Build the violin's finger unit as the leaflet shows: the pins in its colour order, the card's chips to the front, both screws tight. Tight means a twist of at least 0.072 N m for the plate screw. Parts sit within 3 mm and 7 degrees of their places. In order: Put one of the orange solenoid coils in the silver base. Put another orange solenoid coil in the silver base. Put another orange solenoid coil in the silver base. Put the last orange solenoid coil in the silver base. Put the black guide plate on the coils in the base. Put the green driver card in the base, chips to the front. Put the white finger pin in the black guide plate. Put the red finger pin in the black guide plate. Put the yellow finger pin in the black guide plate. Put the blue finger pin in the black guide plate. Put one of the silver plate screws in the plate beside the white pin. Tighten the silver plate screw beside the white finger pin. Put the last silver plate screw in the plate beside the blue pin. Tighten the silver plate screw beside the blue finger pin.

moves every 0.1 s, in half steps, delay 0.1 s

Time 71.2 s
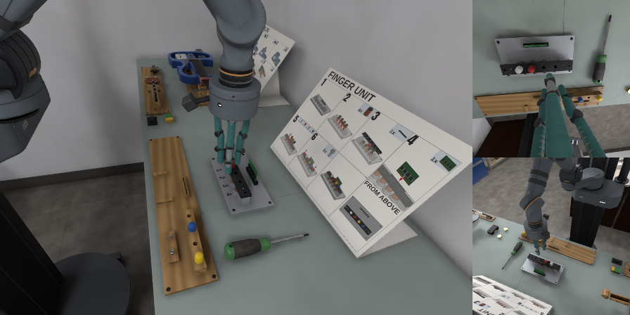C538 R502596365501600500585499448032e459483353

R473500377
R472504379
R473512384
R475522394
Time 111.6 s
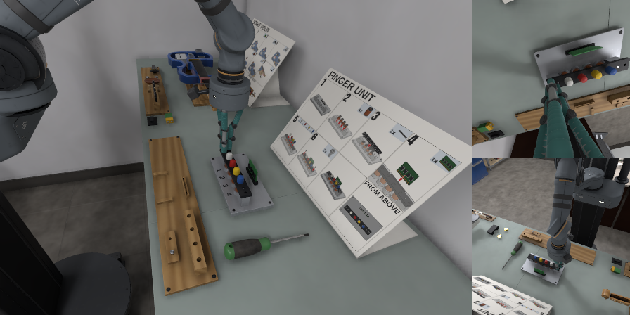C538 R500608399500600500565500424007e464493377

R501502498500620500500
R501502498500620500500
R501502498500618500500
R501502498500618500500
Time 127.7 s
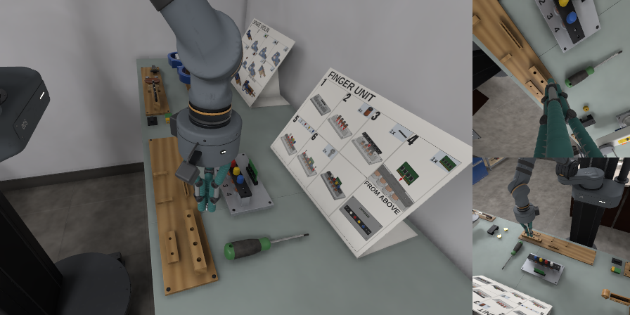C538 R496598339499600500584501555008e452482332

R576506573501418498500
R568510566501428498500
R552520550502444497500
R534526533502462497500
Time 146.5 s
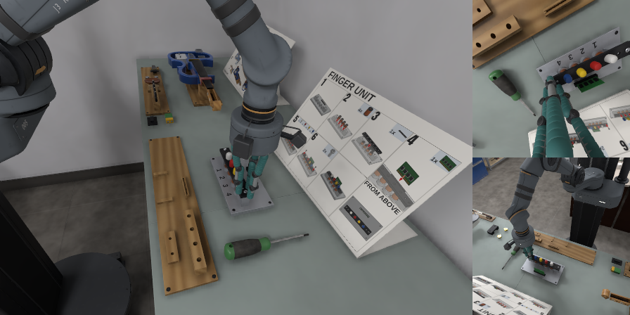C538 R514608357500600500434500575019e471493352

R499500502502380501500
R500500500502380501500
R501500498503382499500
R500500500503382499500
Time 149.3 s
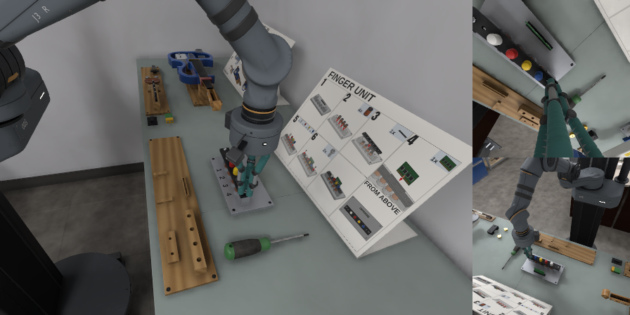C538 R514608357500600500598500521008e469496348

R501502498499618502500
R500502500498620499500
R500502500498618499500
R501502498500618500500
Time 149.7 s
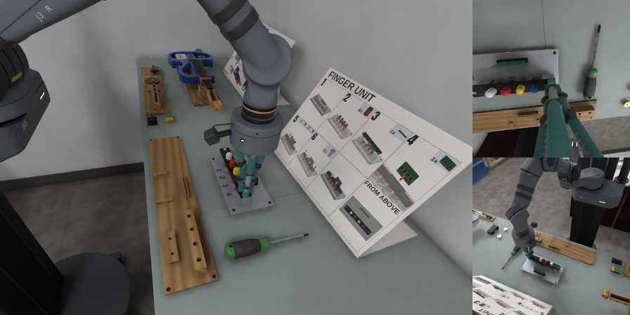C538 R514608357500600500578499438008e469496348

R501502498500618500500
R501502498500620500500e501502498
R500502500500620500500
R500502500500618500500
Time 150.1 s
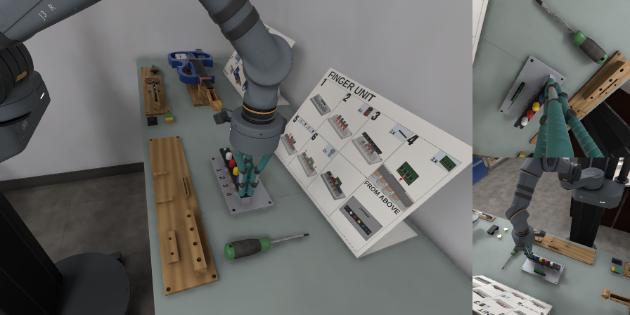C538 R514608357500600500500500400008e470496349

R500502500500618500500
R500502500499618502500
R500502500499618502500
R500502500498618499500
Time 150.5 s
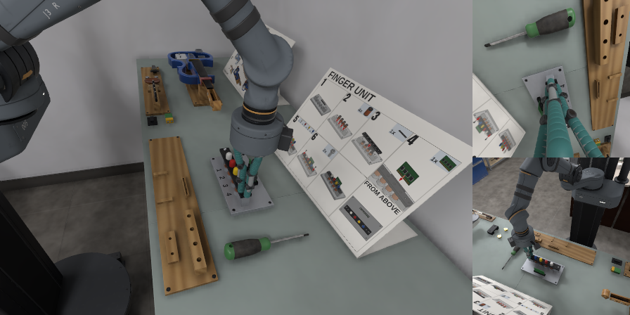C538 R514608357499600500422500438008e470495350

R500502500498620499500
R500502500500620500500
R500502500499618502500e502500501
R500502500499618502500
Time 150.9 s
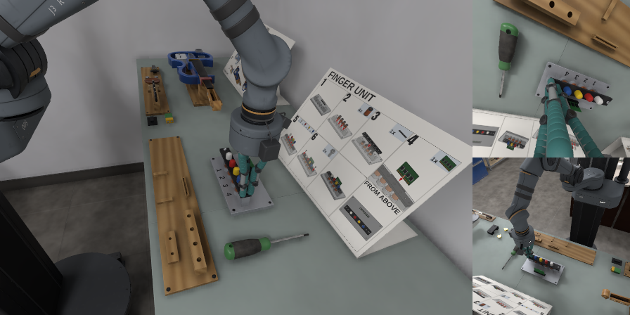C538 R514608357500600501403500523008e471494351

R500502500500618500500
R500500500498618499500
R500500500497620501500
R500500500499592502500
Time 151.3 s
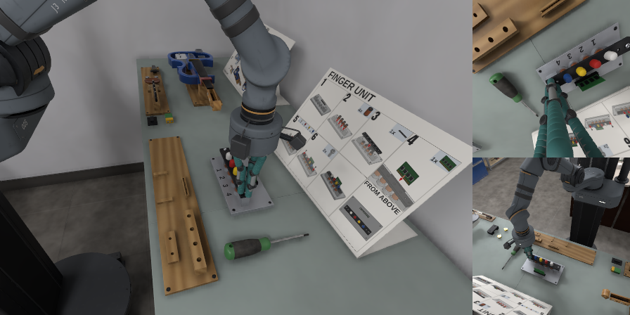C538 R514608357501600500457500590008e471493352

R500500500500544500500
hold
hold
R500500500500500500511
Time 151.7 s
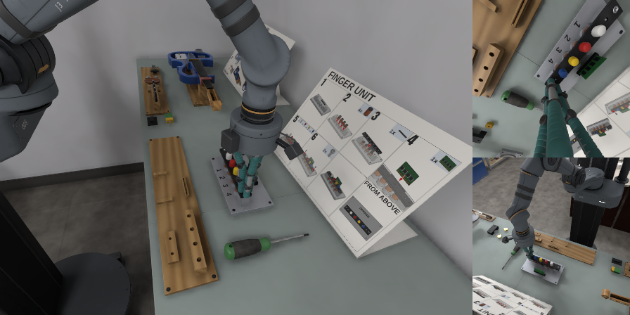C538 R514608357501600500487500599008e471493353

hold
hold
R500502500
R500502500499492502500
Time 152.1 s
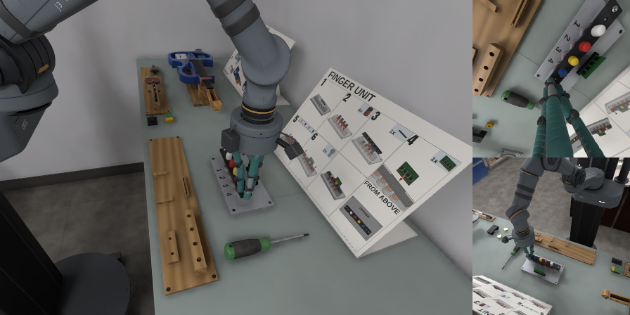C538 R514608357501600500487500599018e471493353

R500502500500452500500
R500500500500410500500
R497500496500390500500
R500500500502386501500
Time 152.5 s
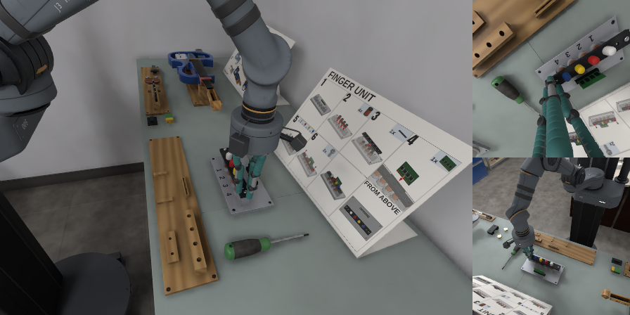C538 R515608357500600500444501583019e471493353

R500500500502388501500
R500500500500388500500
R500500500501388498500e495506488
R500500500502388501500
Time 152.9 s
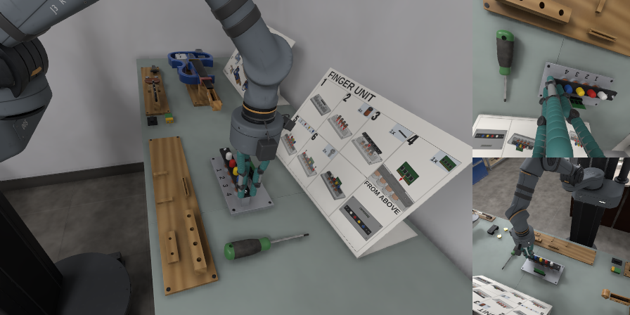C538 R515608357500600500401500513019e471494352

R499500497502388501500
R500500500502388501500
R501500503503386499500
R500500500503388499500
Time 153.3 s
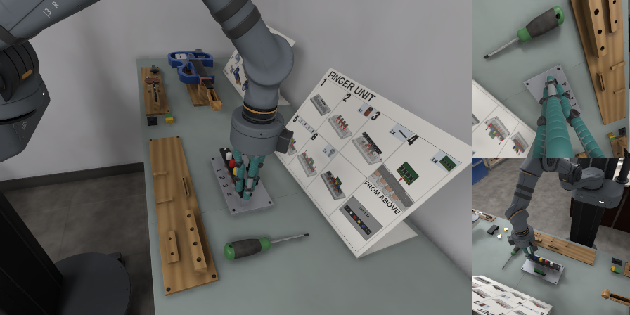C538 R514608357500600500425500434019e470495350

R500500500500388500500
R500500500500388500500
R500500500502388501500
R500500500502388501500
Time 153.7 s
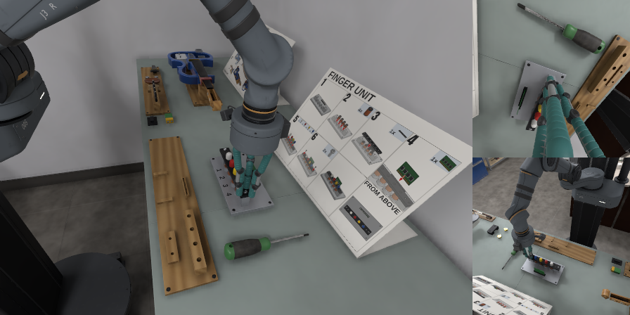C538 R514608357500600500500500400019e470495349

R500500500500388500500
R500500500500388500500
R500500500500388500500
R500500500502388501500
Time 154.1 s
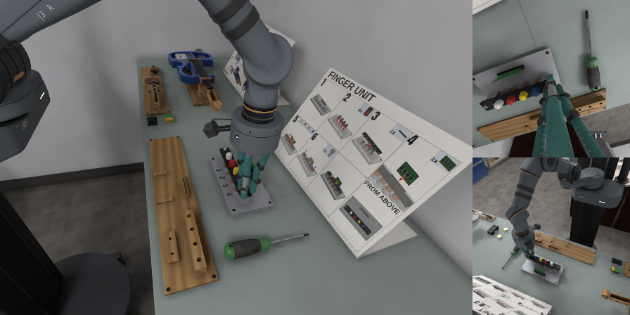C538 R514608357500600499575500434019e470496349

R501500498502388501500
R501500498500388500500e495510493
R500502500500388500500
R500500500502388501500
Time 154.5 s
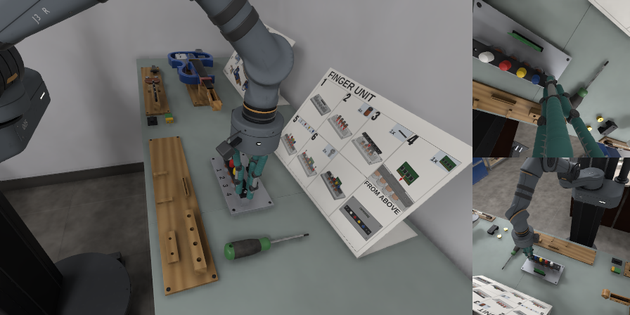C538 R515608357500600499599500514019e469497348

R499500502502388501500
R500500500500394500500
R500500500500434500500
R500500500500478500500
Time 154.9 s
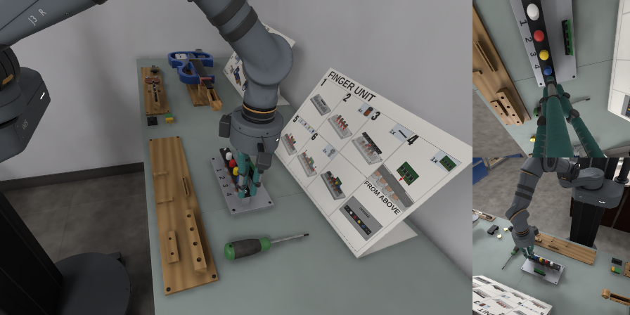C538 R514608357500600499561500580019e468497347

hold
hold
R500500500500500500481
hold
hold
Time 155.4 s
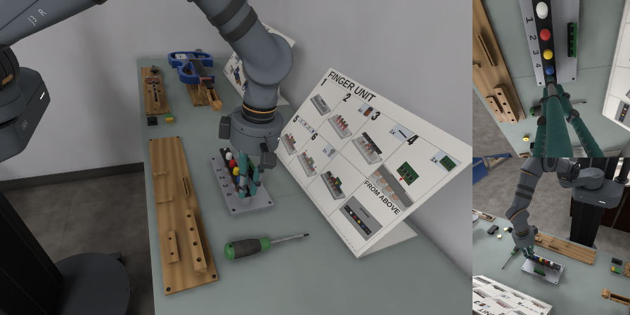C538 R515608357500600499557500582017e468497347

hold
hold
hold
R501500498500508500500
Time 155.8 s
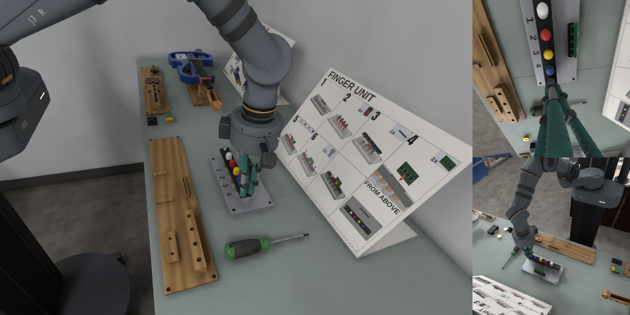C538 R514608357500600500557500582008e468498347

R501502498500548500500
R500502500500590500500
R500502500500608500500
R500502500500612500500
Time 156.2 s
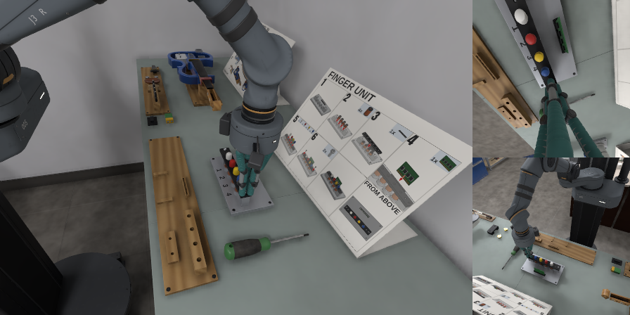C538 R514608357500600500582500557007e469497347

R500502500499612502500
R500502500499612502500
R500502500500612500500
R500502500498612499500e500504500
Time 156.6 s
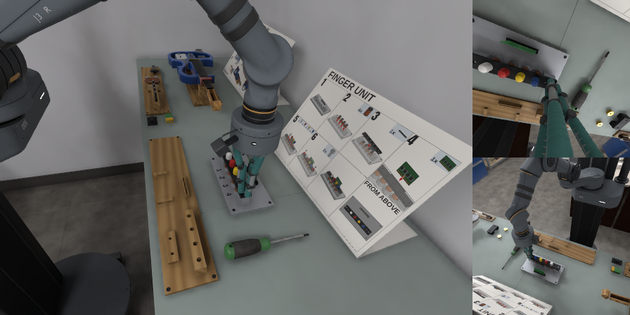C538 R514608357500600500597500476007e469496348

R500502500499612502500
R500502500500612500500
R500502500500612500500
R500502500500612500500
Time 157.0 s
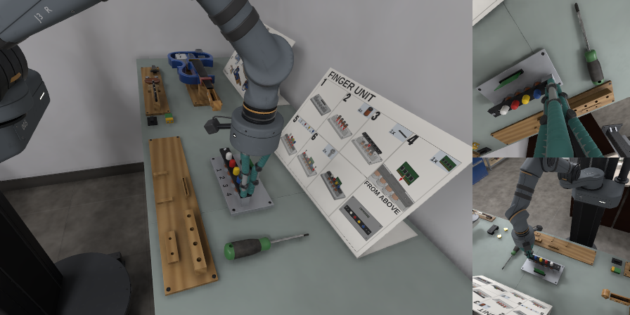C538 R514608357500600500546500411007e469496348

R500502500500614500500
R500502500500614500500
R500502500500612500500
R500502500499612502500
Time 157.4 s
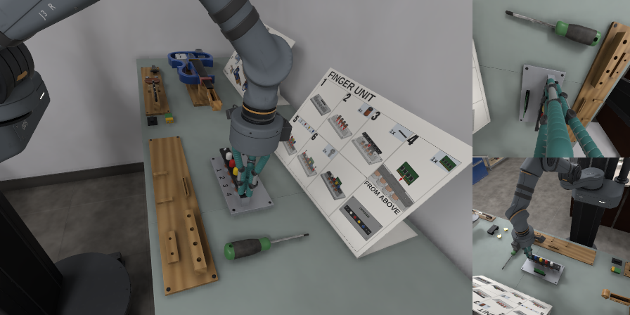C538 R514608357500600500463500407007e470495349

R500502500499612502500
R500502500500612500500
R500502500498612499500
R500502500497612501500
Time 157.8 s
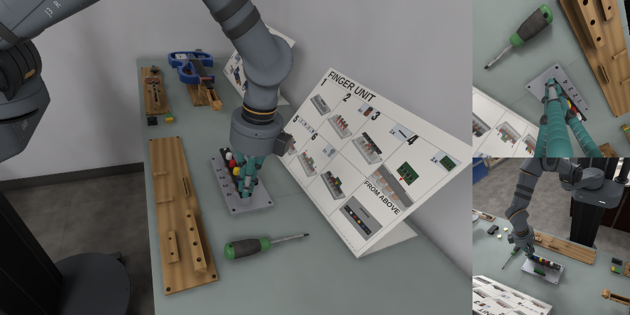C538 R514608357500600501406500466007e470494350

R500502500499610502500e502500501
R500502500500612500500
R500502500498612499500
R500502500497612501500
